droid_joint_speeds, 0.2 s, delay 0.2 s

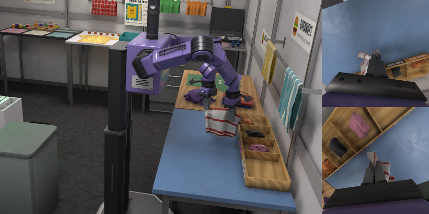R joints 120 19 44 102 -55 -55 -76, 500 -79 985, 12 6 -99, -40 -91 -11, 7. L joints 95 15 79 112 -61 -101 103, 366 -18 1005, 6 8 -99, 41 91 10, 2. Torso joints 843. Base. Camera 391 -1830 1709, -14 92 -37, 98 17 6

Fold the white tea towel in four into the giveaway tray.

[0.09, 0.00, -0.10, -0.03, 0.02, 0.09, 0.33, 0.95, -0.03, 0.07, 0.07, -0.12, -0.04, -0.12, -0.55, 0.97, -0.020, 0.000, 0.000, 0.00]
